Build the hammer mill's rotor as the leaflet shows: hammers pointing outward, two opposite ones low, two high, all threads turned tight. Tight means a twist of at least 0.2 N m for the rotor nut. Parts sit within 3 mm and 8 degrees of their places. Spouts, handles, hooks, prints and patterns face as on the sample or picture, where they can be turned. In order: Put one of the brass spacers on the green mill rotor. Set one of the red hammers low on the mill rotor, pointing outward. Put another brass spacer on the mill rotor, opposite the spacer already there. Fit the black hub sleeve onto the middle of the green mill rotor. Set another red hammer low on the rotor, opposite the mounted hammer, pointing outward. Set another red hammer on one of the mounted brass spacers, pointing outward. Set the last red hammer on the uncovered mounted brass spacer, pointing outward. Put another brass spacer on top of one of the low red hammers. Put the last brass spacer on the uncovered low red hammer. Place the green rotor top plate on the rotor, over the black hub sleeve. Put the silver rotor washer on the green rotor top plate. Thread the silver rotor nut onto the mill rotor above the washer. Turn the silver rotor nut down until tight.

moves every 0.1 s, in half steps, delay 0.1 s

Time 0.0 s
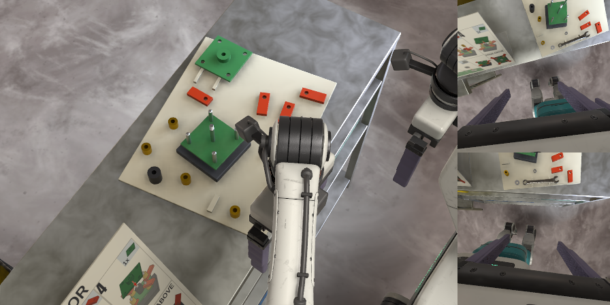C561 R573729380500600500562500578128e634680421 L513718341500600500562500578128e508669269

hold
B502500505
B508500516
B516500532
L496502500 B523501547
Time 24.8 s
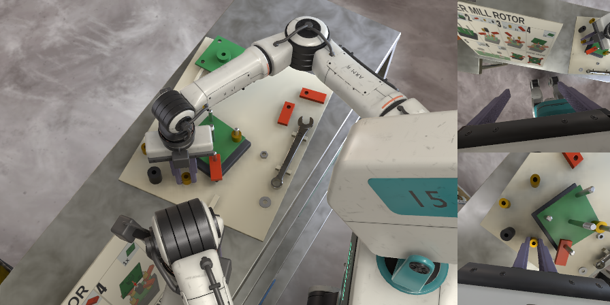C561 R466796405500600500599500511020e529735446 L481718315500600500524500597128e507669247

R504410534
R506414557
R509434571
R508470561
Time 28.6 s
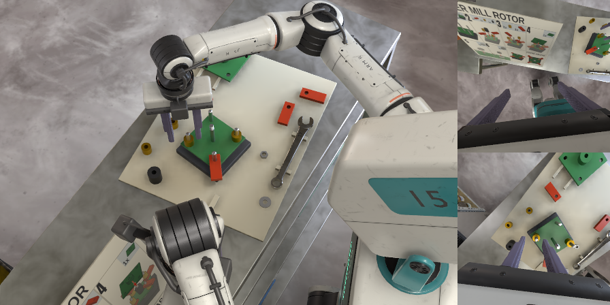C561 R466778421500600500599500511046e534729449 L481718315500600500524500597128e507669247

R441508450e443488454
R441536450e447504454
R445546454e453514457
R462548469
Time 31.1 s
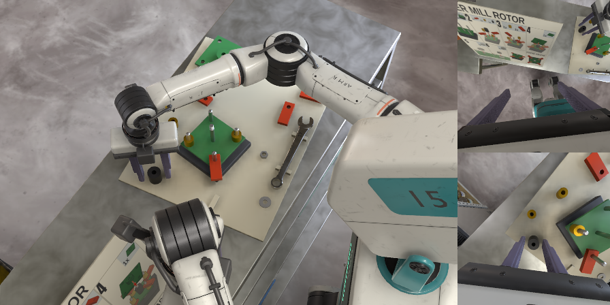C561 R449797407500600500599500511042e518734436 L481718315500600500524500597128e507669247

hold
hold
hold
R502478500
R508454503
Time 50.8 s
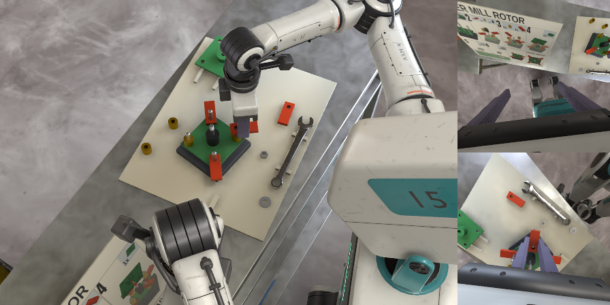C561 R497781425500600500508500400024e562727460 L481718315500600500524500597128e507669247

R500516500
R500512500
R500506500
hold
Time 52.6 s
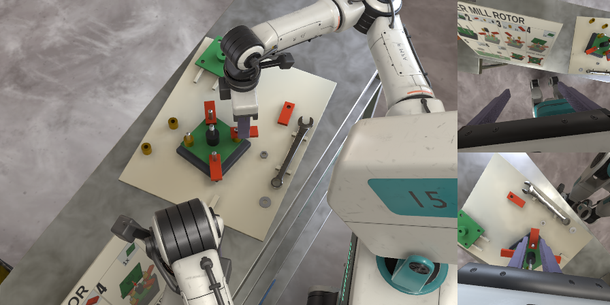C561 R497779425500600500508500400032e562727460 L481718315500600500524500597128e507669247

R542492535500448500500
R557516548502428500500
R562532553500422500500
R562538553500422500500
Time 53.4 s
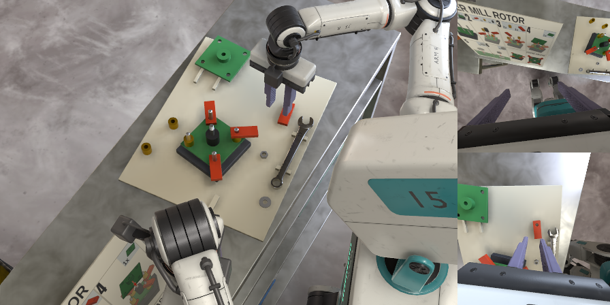C561 R519788444500600500585500448032e592732460 L481718315500600500524500597128e507669247

R513522513500482500500
R504508504500492500500
hold
hold
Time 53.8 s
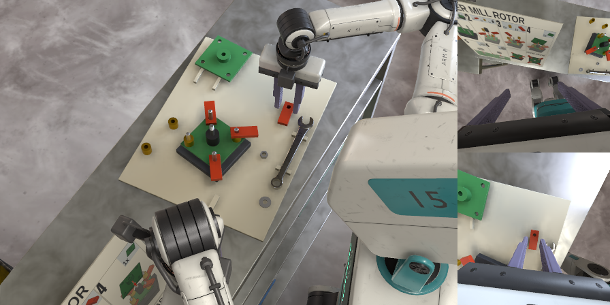C561 R523793447500600500593500464032e597732459 L481718315500600500524500597128e507669247

R500500500
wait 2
R500516500
R500530500
R500530500
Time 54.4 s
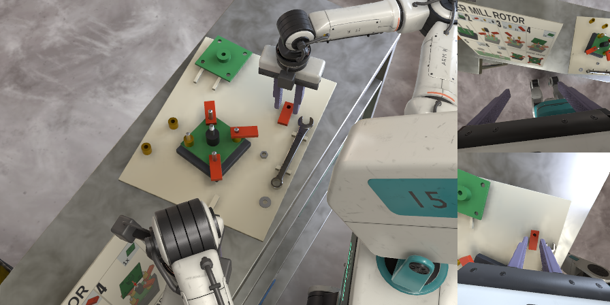C561 R523795447500600500593500464032e597732459 L481718315500600500524500597128e507669247

R500522500
R502512500
R500504500
hold
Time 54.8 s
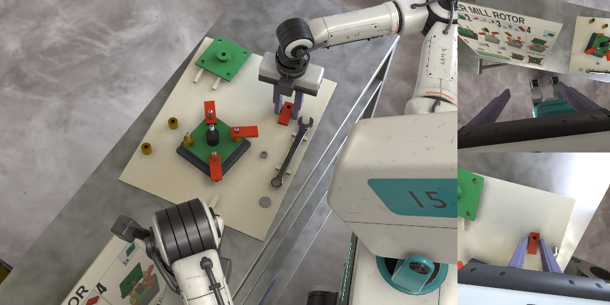C561 R523800447500600500593500464032e598732458 L481718315500600500524500597128e507669247

hold
R500500500500500500487
hold
hold
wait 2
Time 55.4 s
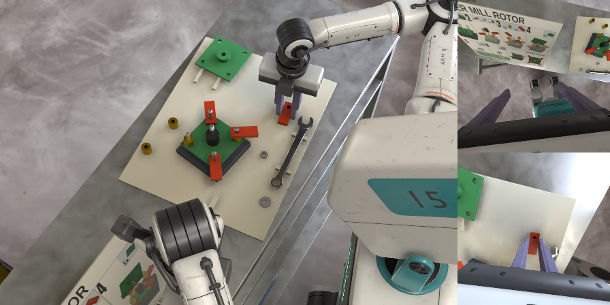C561 R523800447500600500593500465024e598732458 L481718315500600500524500597128e507669247

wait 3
R496474498500504500500
R488448495500508500500
R469430488500516500500
R449422478500526498500
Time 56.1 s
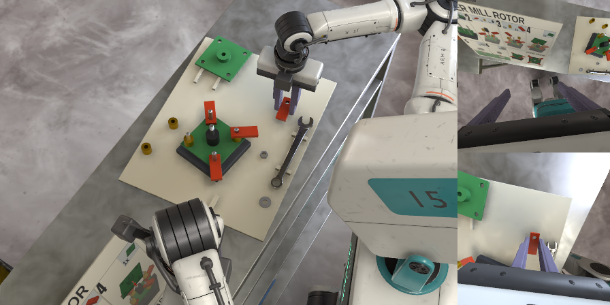C561 R521792446500600500592500460024e596732459 L481718315500600500524500597128e507669247

R432426471500536498500
R422438468500542500500e403480507 Le500500500
R416448466500546502500e400472499
R412454464500550502500
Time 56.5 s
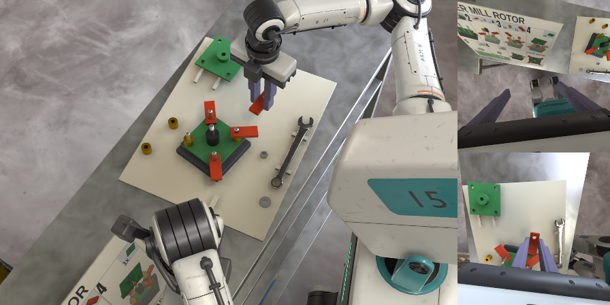C561 R506777440501600500577500436024e577730461 L481718315500600500524500597128e507669247

R409464459500552500500
R407470459500552500500
R404476461500552502500
R402484461500552504500
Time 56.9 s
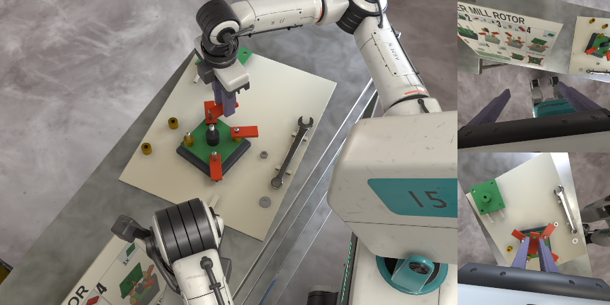C561 R486769431502600500547499411024e554724458 L481718315500600500524500597128e507669247

R406506461502552502500
R414528464502548502500e429494461
R443544478500530502500
R472546492500514502500
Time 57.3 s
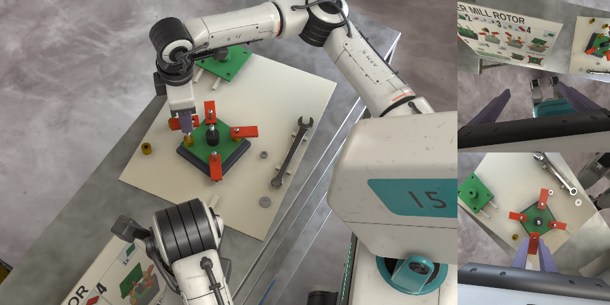C561 R466772423501600500512500401024e536722449 L480718315500600500524500597128e507669247

R492532499500506502500
R498514500
hold
hold
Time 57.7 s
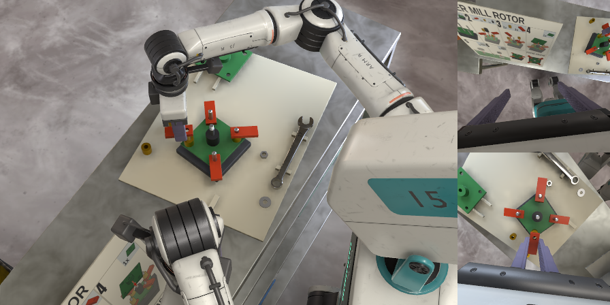C561 R464778422500600500508500400024e533724448 L481718315500600500524500597128e507669247

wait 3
R500504500
R500512500
R500516500
R500516500
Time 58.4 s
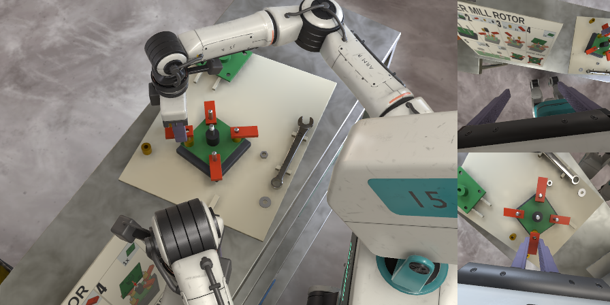C561 R464779422500600500508500400024e533724448 L481718315500600500524500597128e507669247

R500518500
R500520500
R500516500
R500512500
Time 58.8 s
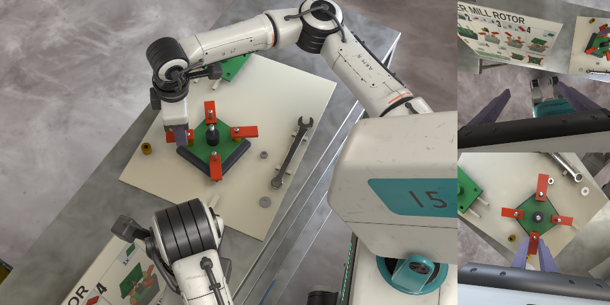C561 R464783422500600500508500400024e534726449 L481718315500600500524500597128e507669247

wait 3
R500502500500500500510
R500502500500500500508
hold
hold
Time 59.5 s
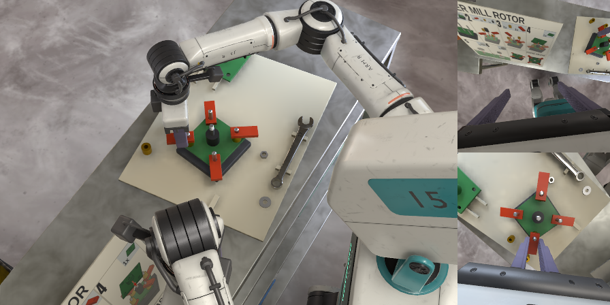C561 R464785423500600500508500400024e534727449 L481718315500600500524500597128e507669247

hold
hold
R500488500
R500470500
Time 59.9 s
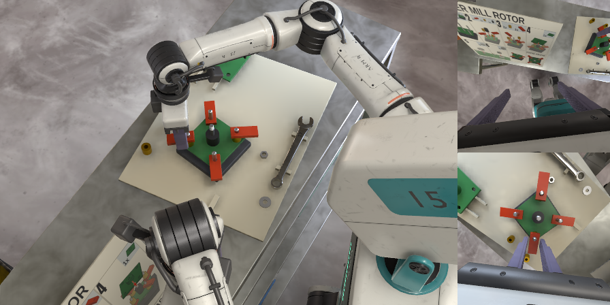C561 R464785423500600500508500400032e534727449 L481718315500600500524500597128e507669247

R500466498
hold
hold
hold
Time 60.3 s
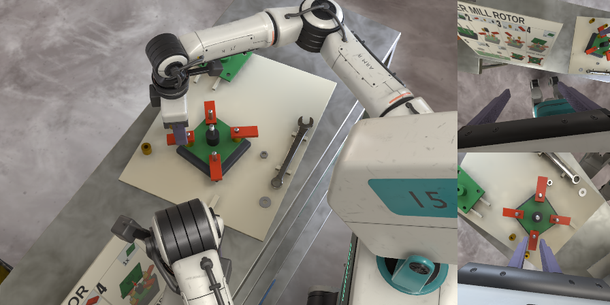C561 R465780422500600500508500400032e534725449 L481718315500600500524500597128e507669247

hold
R486486501500500500507
R466478504
R439490506500498500500
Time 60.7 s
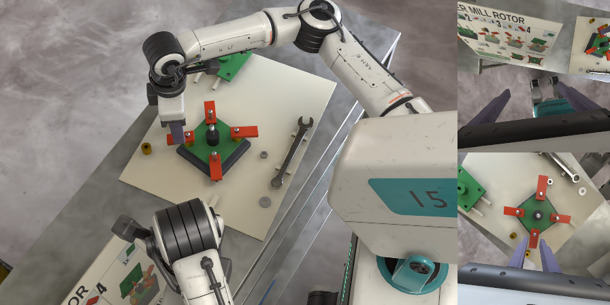C561 R462778423500600500508500400032e533724448 L481718315500600500524500597128e507669247

R421512506500496500500
R423538507
R437556506502498502500
R462558505502498502500
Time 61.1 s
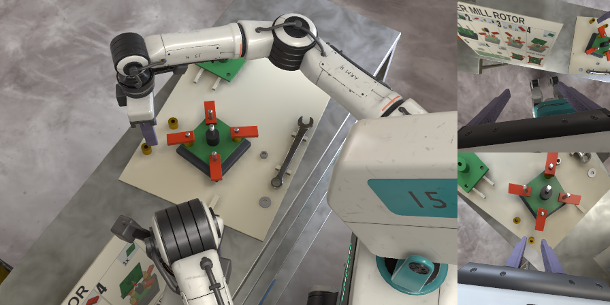C561 R447782424501600499510499400039e521725438 L481718315500600500524500597128e507669247

R482548503
R494530502
R498514500
hold
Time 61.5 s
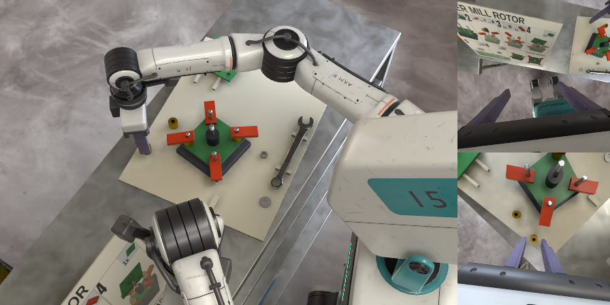C561 R443791424501600500511500401039e517729435 L481718315500600500524500597128e507669247

hold
hold
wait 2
R500518498
R500536498
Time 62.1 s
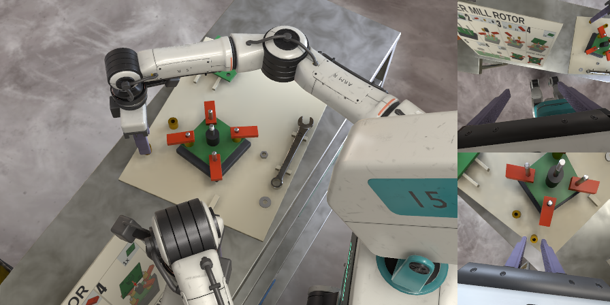C561 R443791424500600500511500401039e517729435 L481718315500600500524500597128e507669247

R502538500
R502526502
R500514500
hold
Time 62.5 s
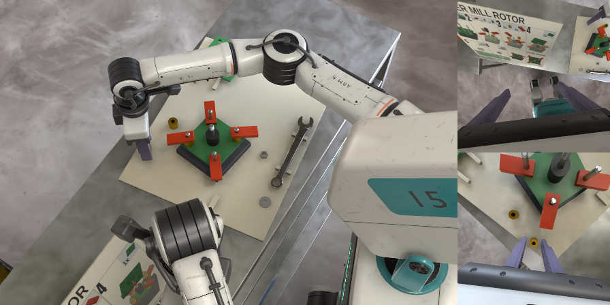C561 R443798424500600500511500401039e517732435 L481718315500600500524500597128e507669247

R500500500
hold
hold
hold
R500500500500500500478
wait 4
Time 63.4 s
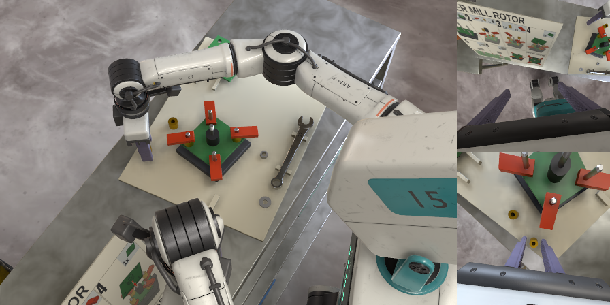C561 R443798424500600500511500401030e517733435 L481718315500600500524500597128e507669247

hold
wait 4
R500476500500498500500
R504446500500496500500
R514418495500490500500
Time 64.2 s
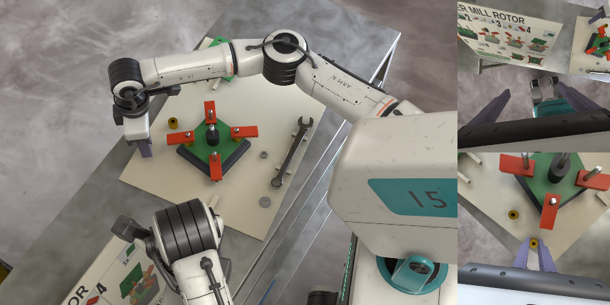C561 R443797424500600500511500401021e518732435 L481718315500600500524500597128e507669247

R527406490500480500500
R547412483500464500500
R568428477500448500500
R584454472498434498500e555480544
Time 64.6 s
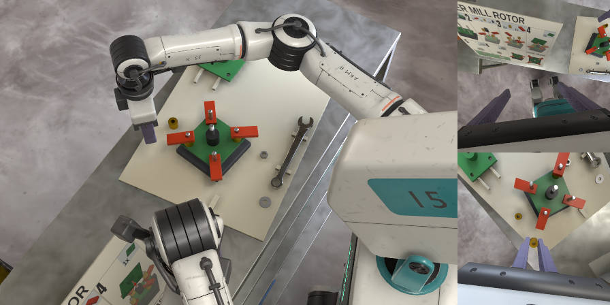C561 R449778422499600501527501404021e522724439 L481718315500600500524500597128e507669247

R597480467498426498500
R603502465500422498500
R599512467500424498500
R578520473498440496500
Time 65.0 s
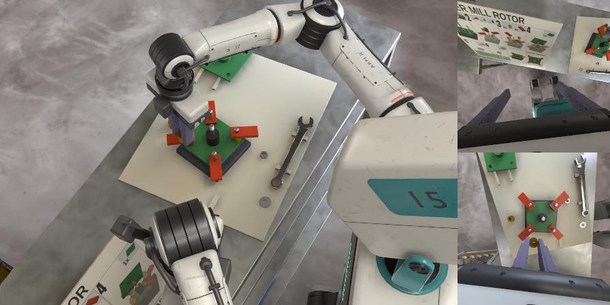C561 R469772415498600501573502431021e535722449 L481718315500600500524500597128e507669247

R554522480498458496500
R527518488500478496500
R510508495500492498500
hold
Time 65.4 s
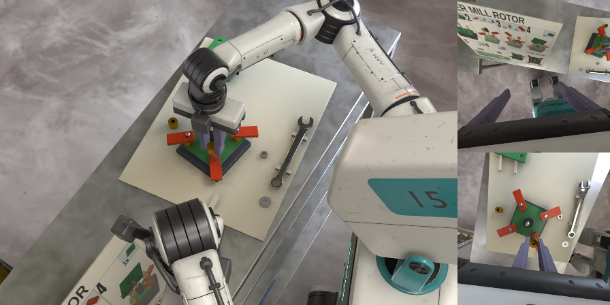C561 R482776411500600500591500459021e542725453 L481718315500600500524500597128e507669247

hold
hold
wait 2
R500506500
R500512500
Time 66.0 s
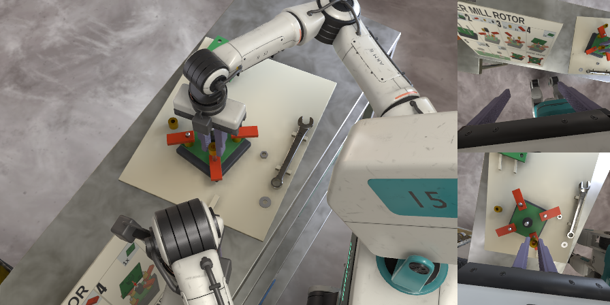C561 R482776411500600500592500460021e542725453 L481718315500600500524500597128e507669247

R500516500
R500520500
R500528500
R500534500
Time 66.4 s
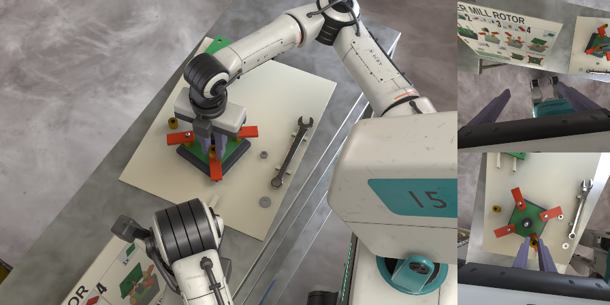C561 R482780411500600500591500460021e542726453 L481718315500600500524500597128e507669247

R500528500
R500516500
R500506500
hold
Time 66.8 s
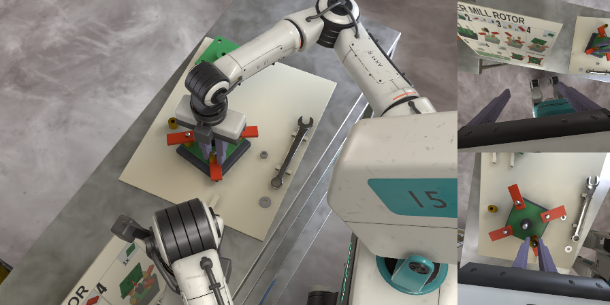C561 R482786411500600500591500460021e542729454 L481718315500600500524500597128e507669247

hold
R500502500500500500517
hold
hold
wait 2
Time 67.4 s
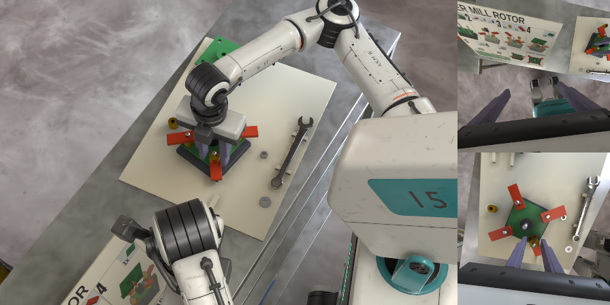C561 R482786411500600500591500460038e542729454 L481718315500600500524500597128e507669247

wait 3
R498474502
R491448509
R478432527
R461434547
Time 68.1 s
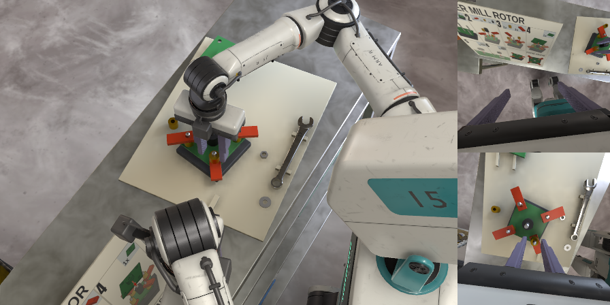C561 R481780412500600500592500460038e542727454 L481718315500600500524500597128e507669247

R445456566e485476489
R436484578
R434512582
R437536576
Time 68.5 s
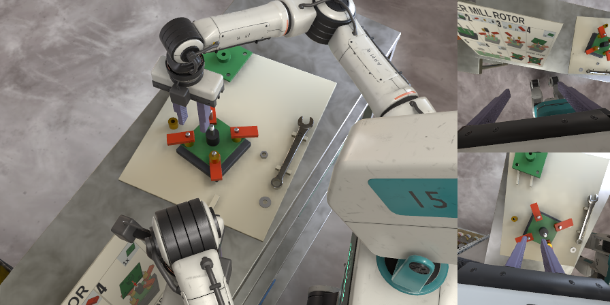C561 R470770425500600500591499460038e538722451 L481718315500600500524500597128e507669247

R447562564
R460582549
R478578529
R491562511
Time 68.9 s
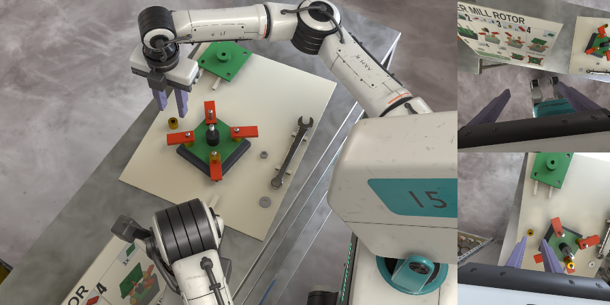C561 R459782439501600499591499460038e532727448 L481718315500600500524500597128e507669247

R496536504
R498514502
R500504500
hold
